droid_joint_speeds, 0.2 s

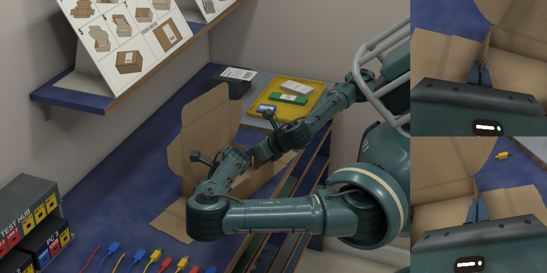R joints 85 25 -97 113 26 -84 94, 533 -41 867, 82 3 -57, 3 -100 -1, 2. L joints 95 48 -104 115 53 -69 80, 525 184 840, 59 1 -81, 4 -100 1, 3. Torso joints 275. Base. Camera -375 1181 1851, 56 -64 -52, -77 -64 -4

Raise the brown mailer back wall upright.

[0.01, -0.01, 0.02, 0.00, 0.02, -0.01, -0.01, 1.00, 0.00, 0.00, 0.00, 0.00, 0.00, 0.00, 0.00, 1.00, 0.000, 0.000, 0.000, 0.00]
